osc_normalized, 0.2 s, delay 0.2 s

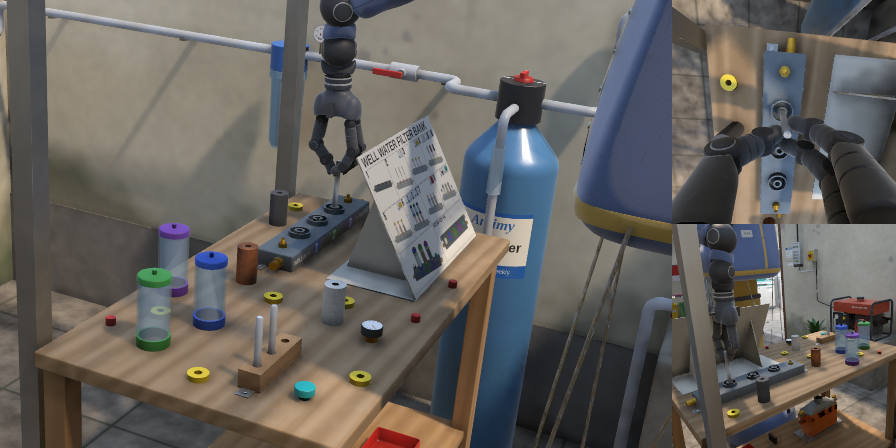R 802 -532 147, -6 -2 -100, -100 -1 6, 0, tips 0 -11 176, 15 14 179, -15 5 175. Base. Camera -21 1427 798, 36 -87 -35, -91 -41 8

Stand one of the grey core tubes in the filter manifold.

[-0.004, -0.002, -0.025, 0.000, 0.000, 0.000, 1.00, 0.000, 0.000, 0.000, 0.000, 0.000, 0.000, 0.000, 0.000, 0.000, 0.000, 0.000, 0.000]
